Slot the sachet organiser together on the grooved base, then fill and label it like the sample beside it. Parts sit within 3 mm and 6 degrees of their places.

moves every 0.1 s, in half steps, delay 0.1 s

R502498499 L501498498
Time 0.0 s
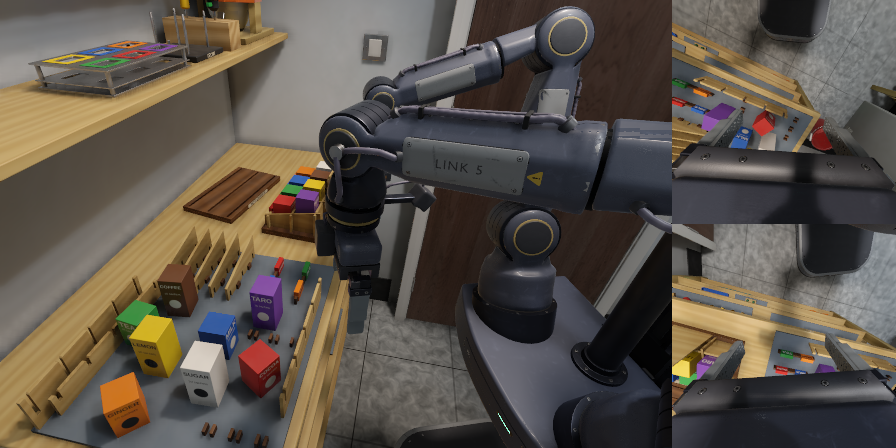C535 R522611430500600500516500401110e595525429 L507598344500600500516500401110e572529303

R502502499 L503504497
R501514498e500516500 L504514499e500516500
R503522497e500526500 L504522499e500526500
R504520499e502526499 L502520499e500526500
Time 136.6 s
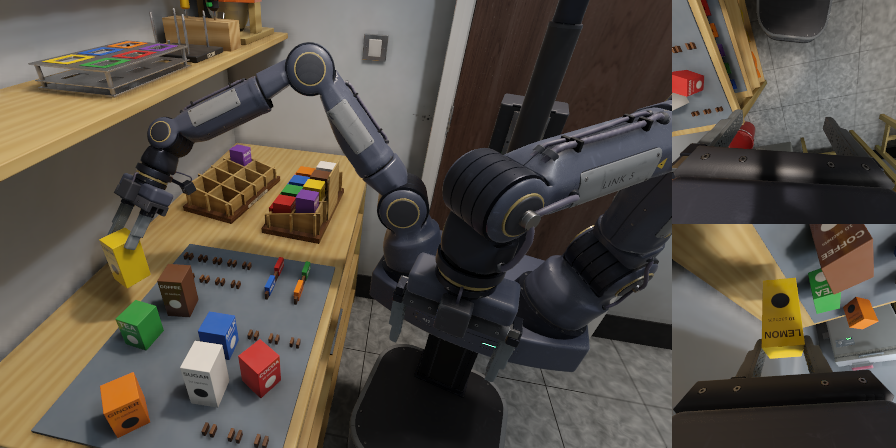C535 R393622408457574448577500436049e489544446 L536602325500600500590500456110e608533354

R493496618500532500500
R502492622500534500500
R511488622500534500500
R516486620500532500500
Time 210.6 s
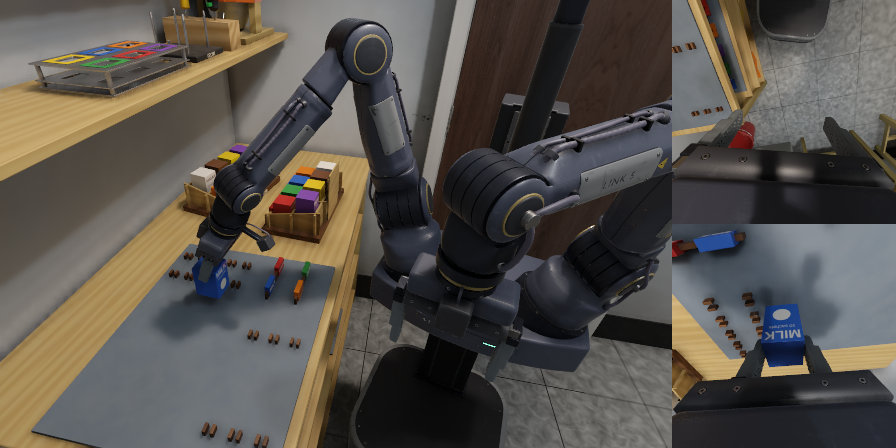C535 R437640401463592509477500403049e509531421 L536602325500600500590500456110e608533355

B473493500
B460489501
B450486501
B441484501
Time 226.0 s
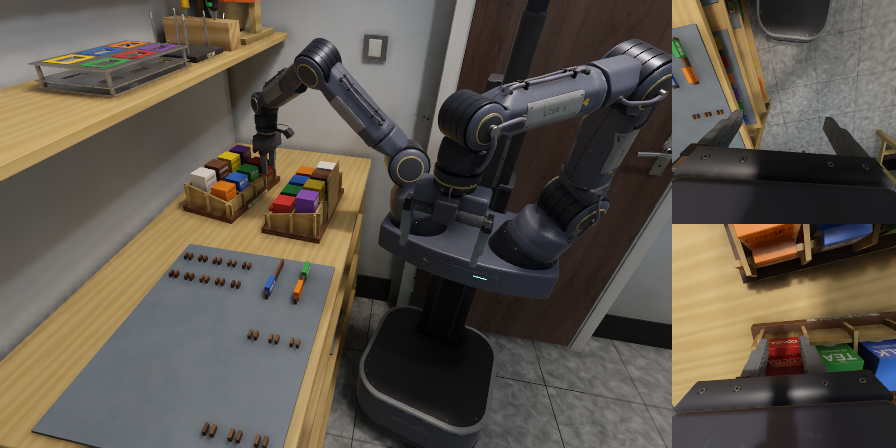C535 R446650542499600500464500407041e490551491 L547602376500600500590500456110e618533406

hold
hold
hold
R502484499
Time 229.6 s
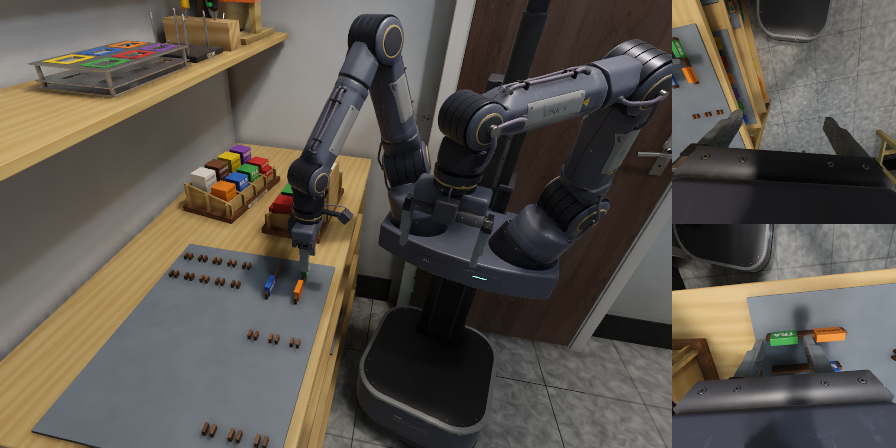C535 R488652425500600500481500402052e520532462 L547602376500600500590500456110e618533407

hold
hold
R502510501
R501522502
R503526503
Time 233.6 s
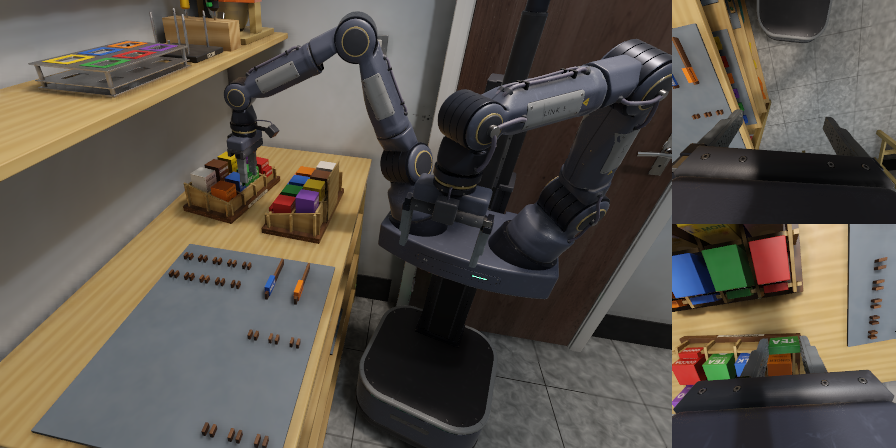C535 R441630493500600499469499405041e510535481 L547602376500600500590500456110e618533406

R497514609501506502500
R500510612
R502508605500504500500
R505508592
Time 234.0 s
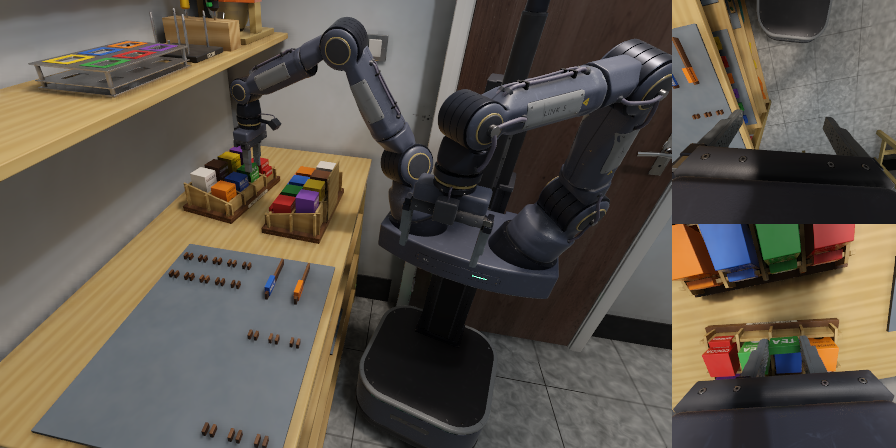C535 R440633516499600499466499406041e503539483 L547602376500600500590500456110e618533406

R504516576502504499500
R503534547
R502550522501502502500
R502550508
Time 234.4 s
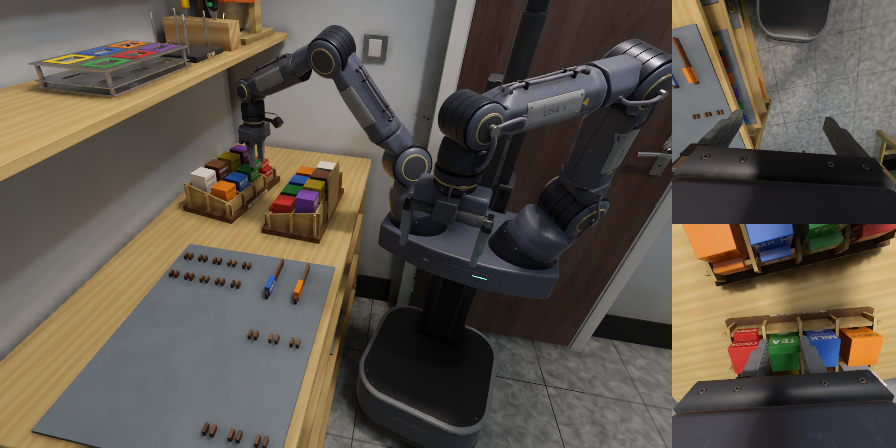C535 R440641527499600500464499407041e497544485 L547602376500600500590500456110e618533406

R503538503
R502520499
hold
hold
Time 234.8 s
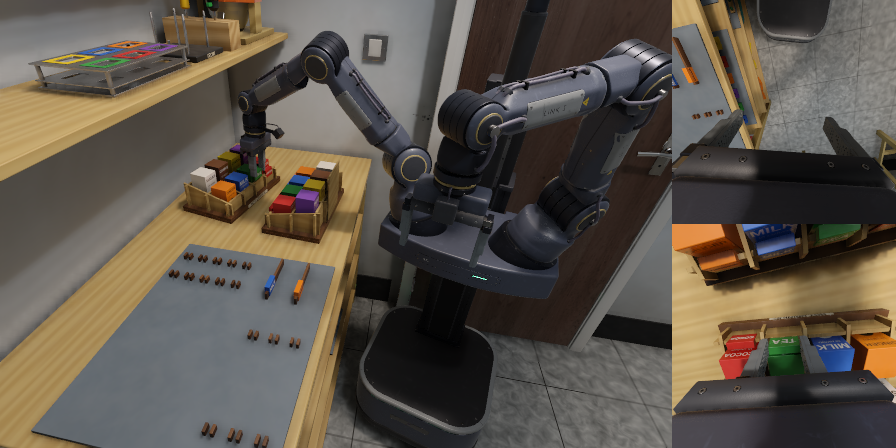C535 R440645527499600500464499407041e494546486 L547602376500600500590500456110e618533406

hold
R504500501
R504504501
R504506499
R502508499
R502508499
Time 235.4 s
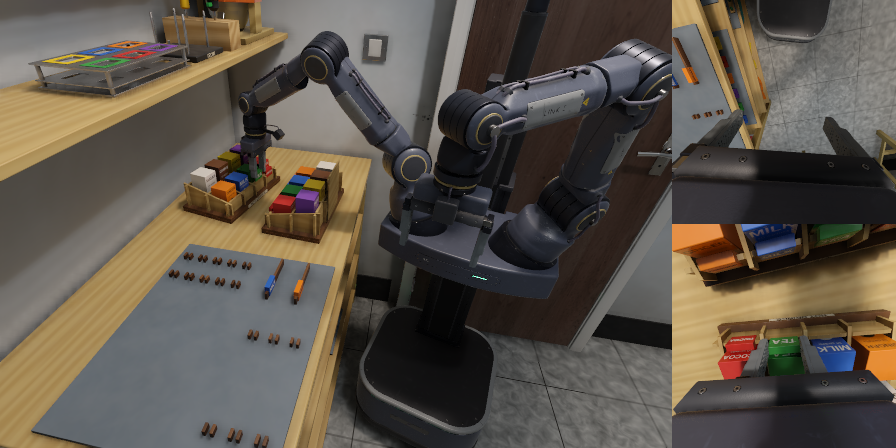C535 R440646527499600500464499407041e494547486 L547602376500600500590500456110e618533406

R502510501
R502508501
R502510501
R502510501
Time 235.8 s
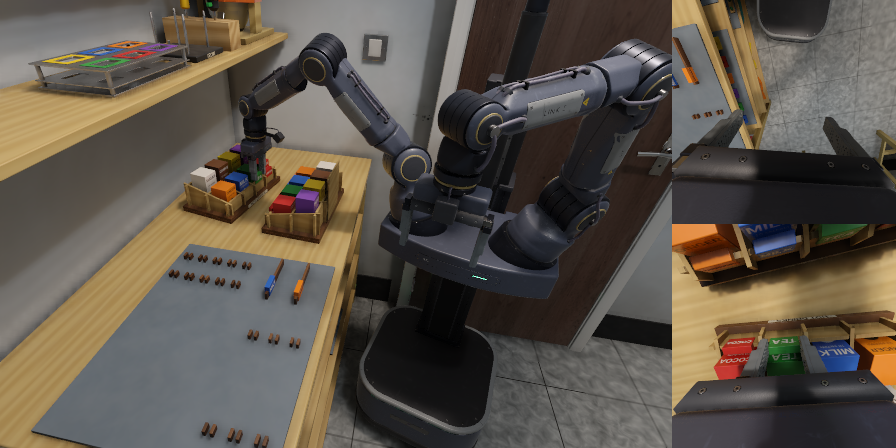C535 R440648527499600500464499407041e493548486 L547602376500600500590500456110e618533406

R502510501
R502506501
hold
hold
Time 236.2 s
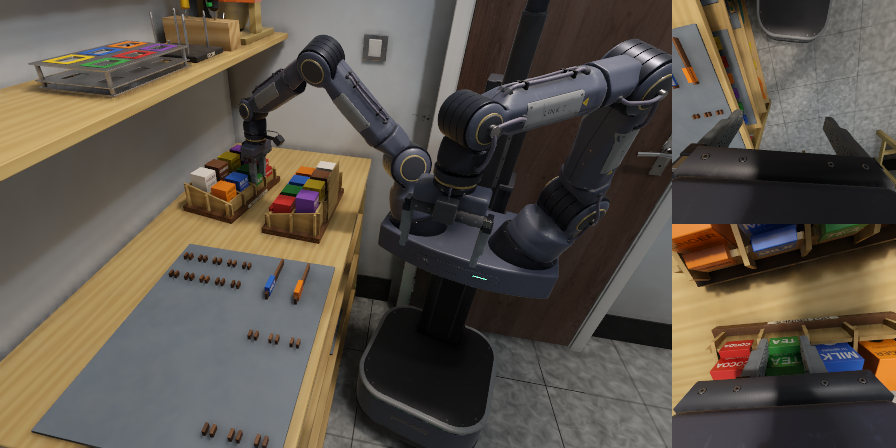C535 R440650527499600500464499407041e492548486 L547602376500600500590500456110e618533406

R502500499500500500510
R502500499500500500507
hold
hold
R504484501
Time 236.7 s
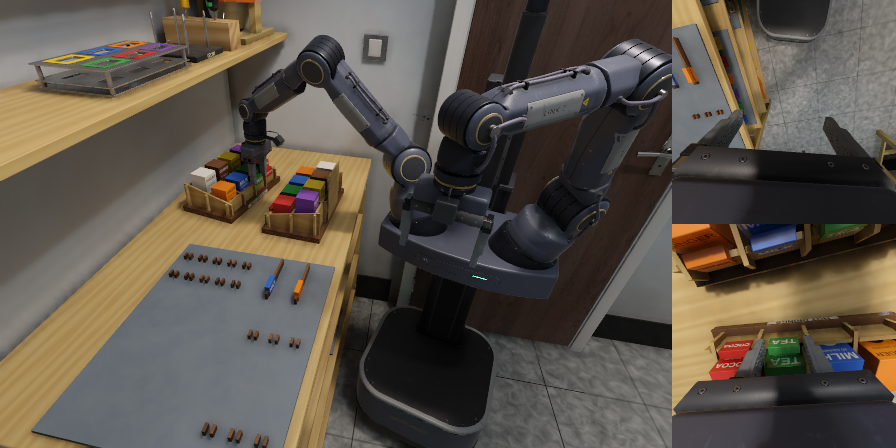C535 R440651526499600500464500407051e492548486 L547602376500600500590500456110e618533406

R504462501
R501442498
R500432492
R498440471500498500504
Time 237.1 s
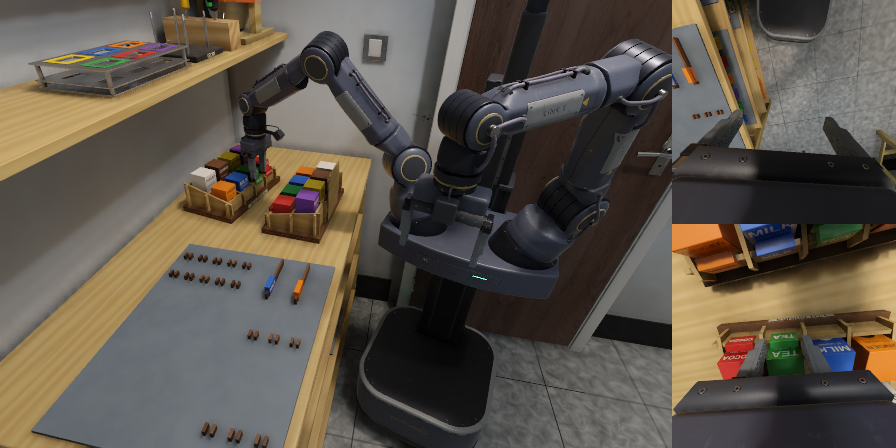C535 R440641526499600500464500407048e497544485 L547602376500600500590500456110e618533406

R495458443
R494476417499496498500e524480473
R497482399499496498500e525480470
R504484393500494500500
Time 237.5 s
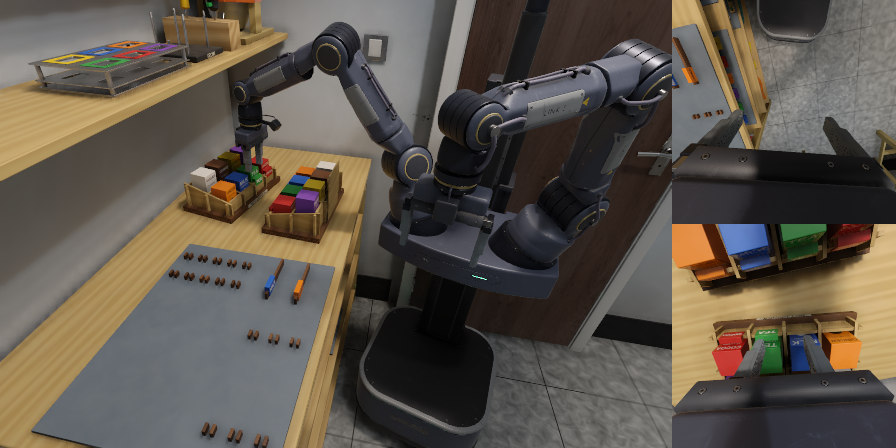C535 R439635513499600500466500406052e502539481 L547602376500600500590500456110e618533406

R512484391
R517484394500496500500
R522484392500494500500
R526484391
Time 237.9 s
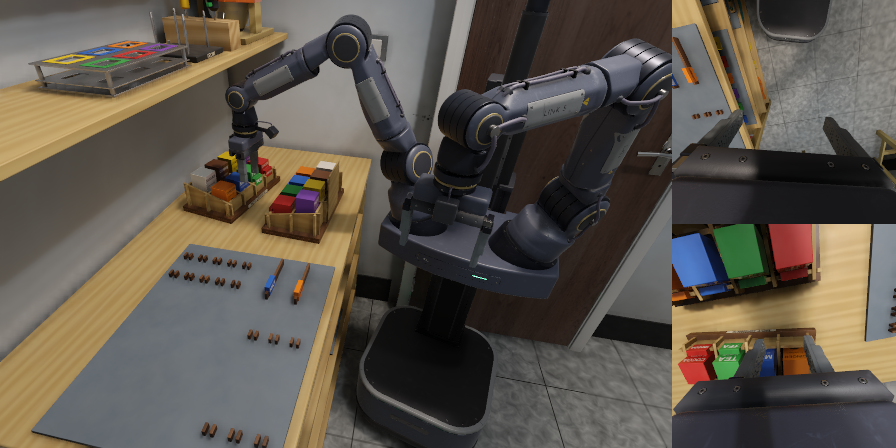C535 R441632490499600501469500405052e510534479 L547602376500600500590500456110e618533406

R531488394498496501500
R535492395498494499500
R537496399499494498500
R538506398500496500500
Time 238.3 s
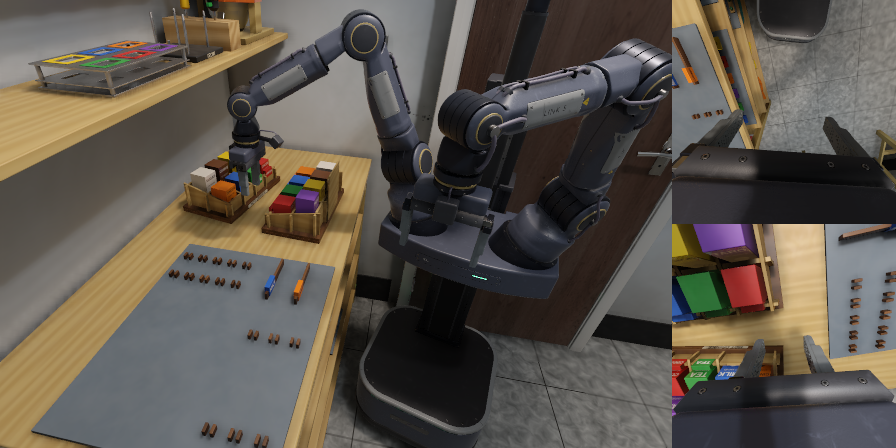C535 R447630468500600500473500404052e515532478 L547602376500600500590500456110e618533406

R540520398500496500500
R542532403500496500500
R540536404500494500500
R540538404498494501500
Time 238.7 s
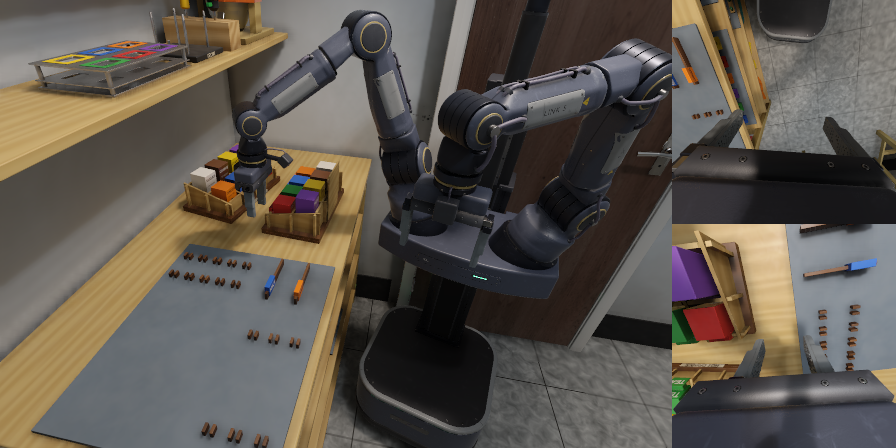C535 R455635448500600501476501403052e516532471 L547602376500600500590500456110e618533406

R538538405
R538538405498496501500
R535536401500494500500
R530534411
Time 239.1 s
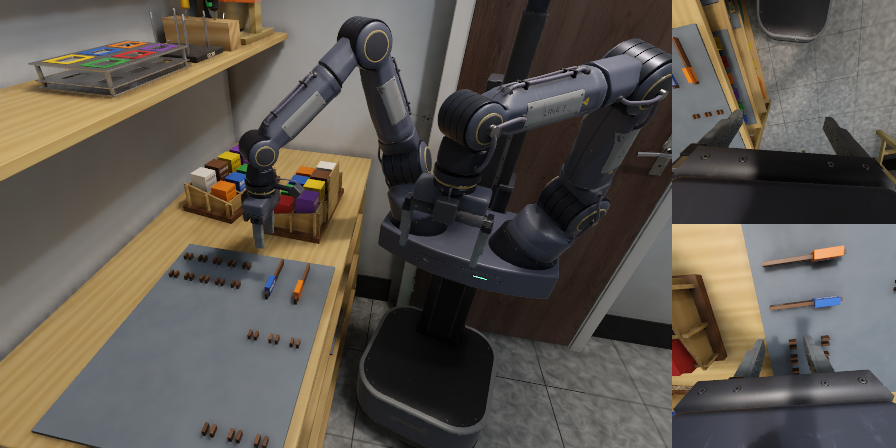C535 R464644425499600501480500402052e515536458 L547602376500600500590500456110e618533406

R524532423498496501500
R518532443
R513530465
R506522484
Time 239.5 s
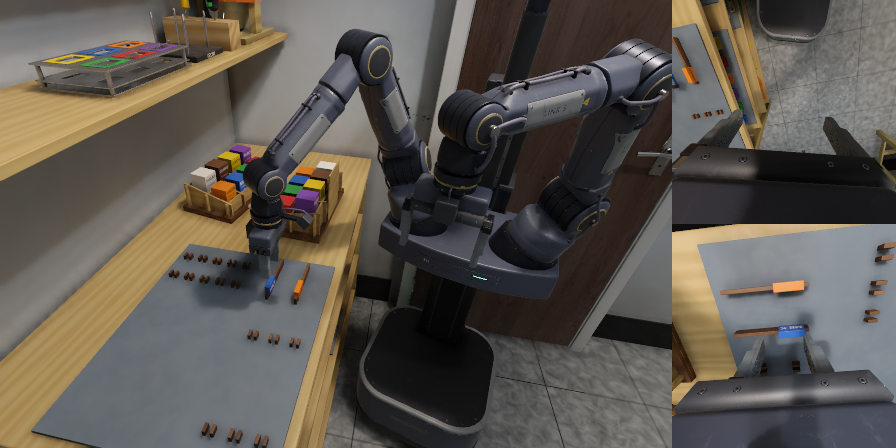C535 R467651413499600500481500402052e514540448 L547602376500600500590500456110e618533407

hold
hold
hold
R502498501
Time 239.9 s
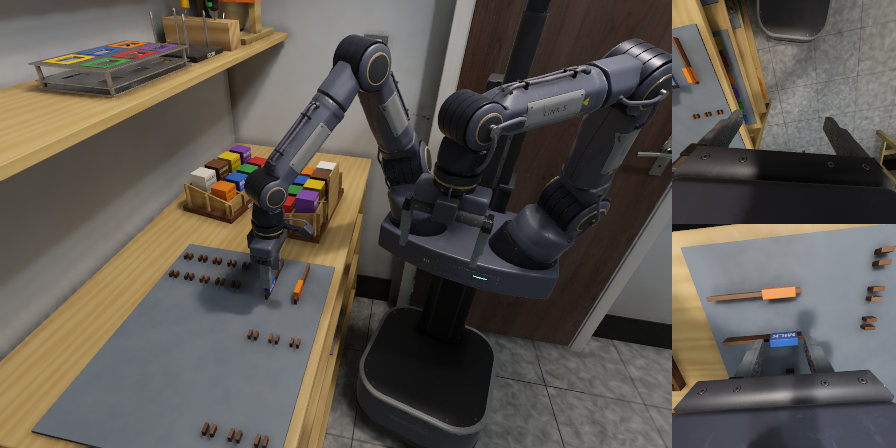C535 R468653411499600500481500402052e513541448 L547602376500600500590500456110e618533407

R502500501
R502510501
R503522503
R502524501
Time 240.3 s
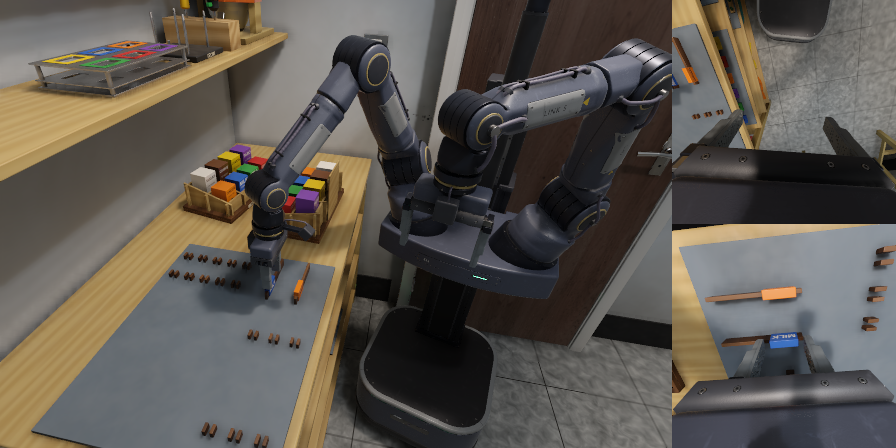C535 R468655411499600500481500402052e513542446 L547602376500600500590500456110e618533407

R501520502500500500495
R501510502
R501504502500500500495
hold
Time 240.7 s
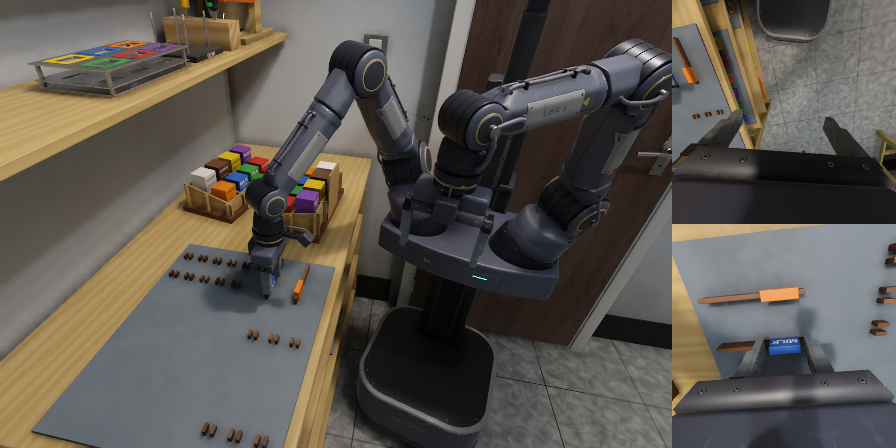C535 R468658412500600500481500402047e511543445 L547602376500600500590500456110e618533407

R502498499500500500495
hold
R502498501500500500495
hold
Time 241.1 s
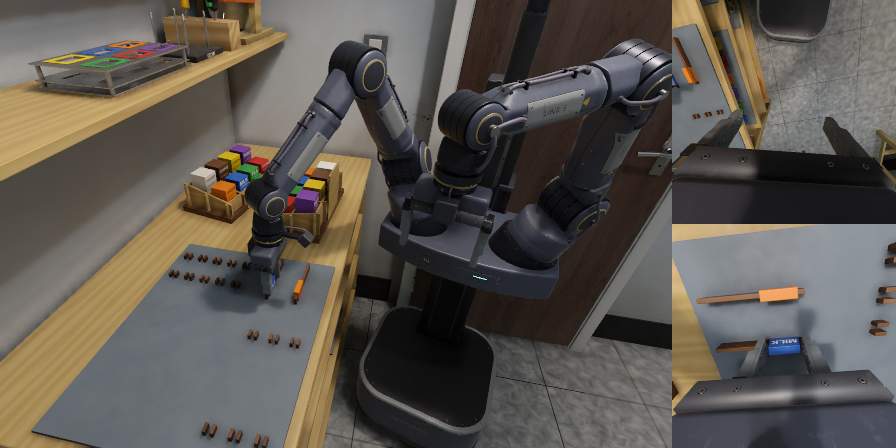C535 R468658411500600500482500402042e511543445 L547602376500600500590500456110e618533407

R502498501500500500495
hold
R502498501500500500495
R502498501
R502498501500500500504
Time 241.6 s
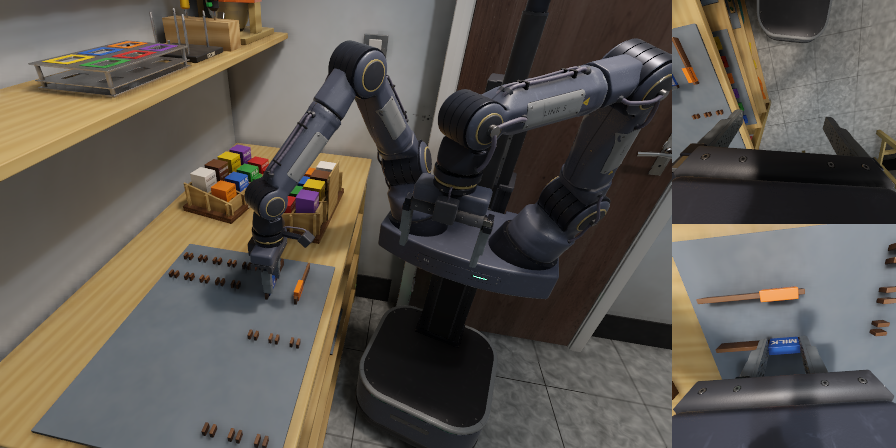C535 R468658412500600500482500402041e511543445 L547602376500600500590500456110e618533407

hold
hold
R502478501
R501458502
R491444513
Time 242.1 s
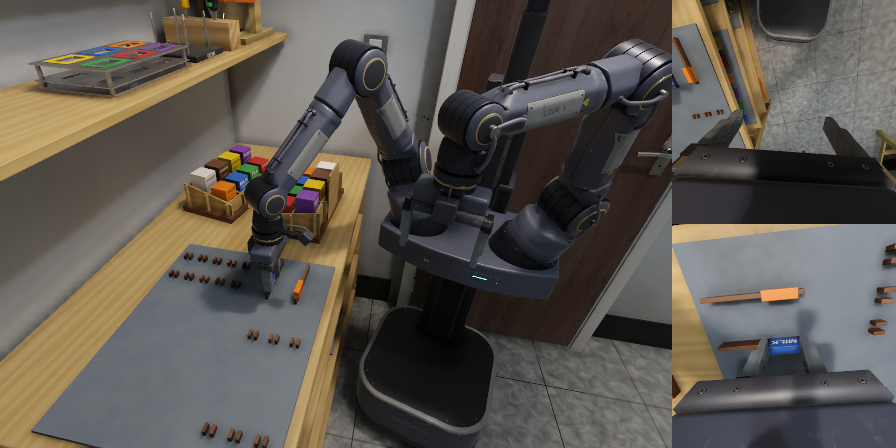C535 R467654412500600500481500402041e512541447 L547602376500600500590500456110e618533407

R478446527500502500500
R460450552500504500500
R448458574500504500500
R444462590500504500500
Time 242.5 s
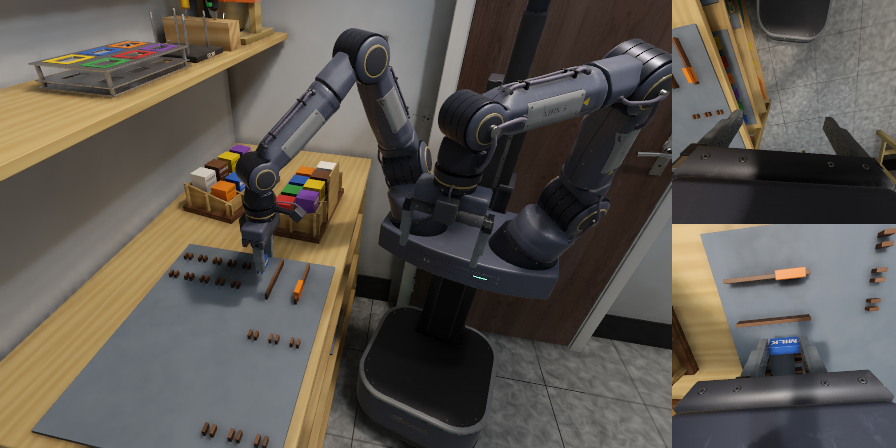C535 R460644421500600500480500402041e512538455 L547602376500600500590500456110e618533407

R447462595500506500500
R455462600
R462462602501506502500
R469462606
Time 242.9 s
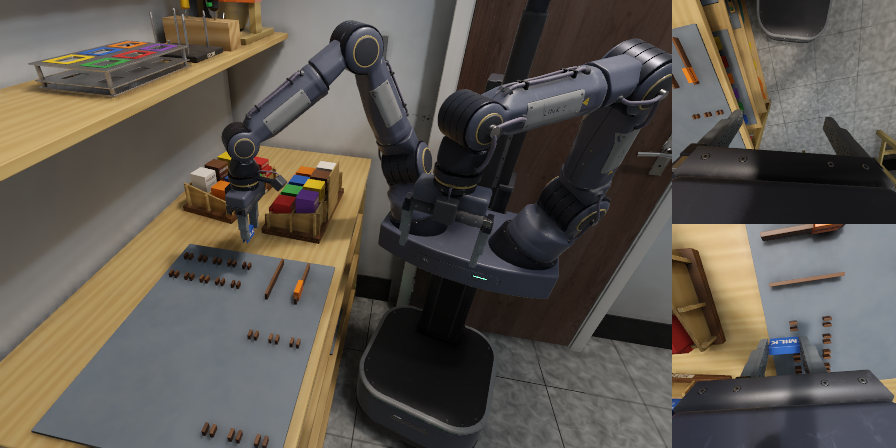C535 R449637441500600500476500403041e511536466 L547602376500600500590500456110e618533407

R475462604500506500500
R478468608502506499500
R480474609502506499500
R483486611500506500500
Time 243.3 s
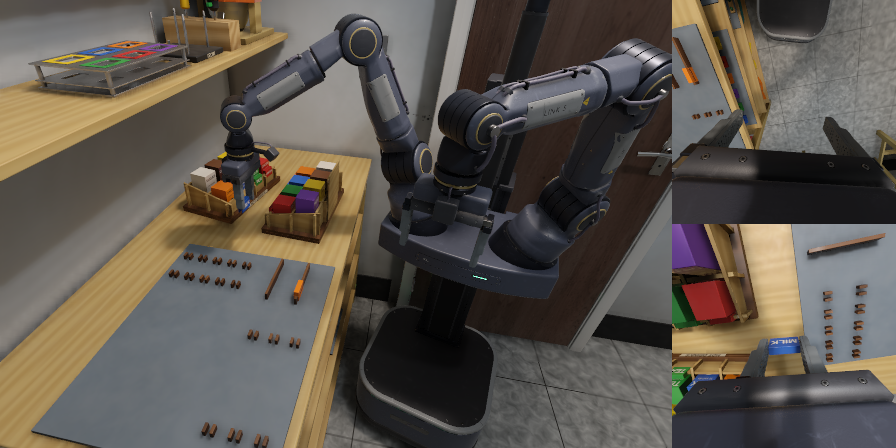C535 R444631463500600500472500404041e512534475 L547602376500600500590500456110e618533406

R486496614500506500500
R485506612500504500500
R483510612501506502500
R481512613501506502500
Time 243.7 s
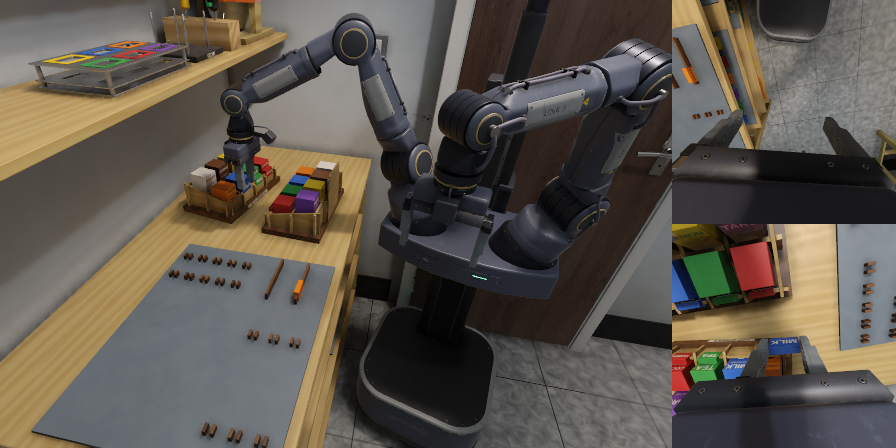C535 R440631487500600499468500405041e509535479 L547602376500600500590500456110e618533406

R482512609502506499500
R482512600
R483516583500504500500
R488530555
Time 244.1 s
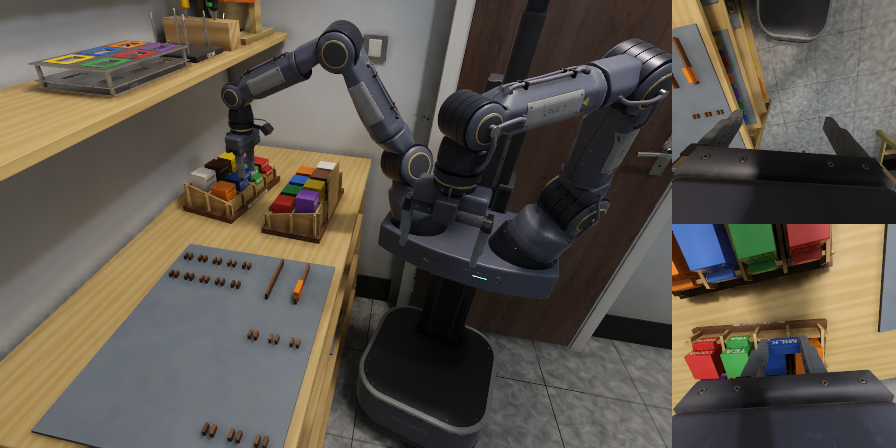C535 R436635507501600500465500406041e500541481 L547602376500600500590500456110e618533406

R493546529501502502500
R499548511
R503540503
R502520499
